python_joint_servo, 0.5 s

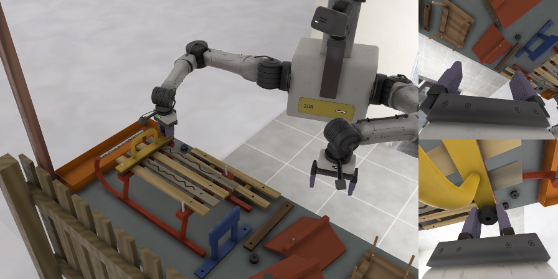R joints 99 116 -105 115 -96 86 -150, 233 -616 209, 0 0 -100, -50 -87 0, 32. L joints 110 16 -95 70 108 -97 55, 599 63 436, 0 0 -100, 0 -100 0, 94. Torso joints 342. Base. Camera 1547 32 1298, -74 -26 -62, -32 95 -2
right.servo_j([1.734, 2.017, -1.835, 2.002, -1.680, 1.493, -2.624])
right.gripper.move(0.032)
left.servo_j([1.915, 0.281, -1.661, 1.229, 1.881, -1.687, 0.952])
left.gripper.move(0.094)
torso.move(0.342)
base.move(0.000, 0.000, 0.000)

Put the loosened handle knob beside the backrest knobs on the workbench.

right.servo_j([1.731, 2.020, -1.802, 2.007, -1.670, 1.518, -2.627])
right.gripper.move(0.023)
